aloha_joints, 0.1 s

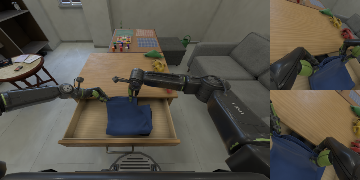R joints 75 16 -90 91 60 -77 78, 467 28 811, -34 9 -94, 94 4 -34, 0, tips 18 34 126, 22 51 126, 7 48 125, -12 46 122, -28 88 110. L joints 83 62 -115 97 137 -22 13, 464 184 814, -27 -76 -58, -95 10 31, 0, tips 12 -38 124, 22 -51 126, 1 -51 127, -12 -47 122, -28 -49 109. Torso joints 373. Base. Head 0 50. Camera 100 2 1337, 64 0 -77, 0 -100 0
[1.451, 1.078, -2.011, 1.694, 2.393, -0.383, 0.223, 0.00, 0.012, -0.038, 0.124, 0.022, -0.051, 0.126, 0.001, -0.051, 0.127, -0.012, -0.047, 0.122, -0.028, -0.049, 0.109, 1.311, 0.280, -1.562, 1.587, 1.048, -1.344, 1.355, 0.00, 0.018, 0.034, 0.126, 0.022, 0.051, 0.126, 0.007, 0.048, 0.125, -0.012, 0.046, 0.122, -0.028, 0.088, 0.110, 0.373, 0.000, 0.000, 0.000, 0.000, 0.871]

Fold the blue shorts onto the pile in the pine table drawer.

[1.442, 1.031, -2.013, 1.626, 2.392, -0.400, 0.231, 0.00, 0.021, -0.075, 0.105, 0.018, -0.028, 0.115, 0.005, -0.039, 0.120, -0.012, -0.047, 0.122, -0.028, -0.050, 0.109, 1.312, 0.260, -1.586, 1.510, 1.066, -1.300, 1.322, 0.00, 0.020, 0.076, 0.105, 0.019, 0.028, 0.115, 0.005, 0.038, 0.120, -0.012, 0.046, 0.122, -0.027, 0.089, 0.110, 0.371, 0.000, 0.000, 0.000, 0.000, 0.871]
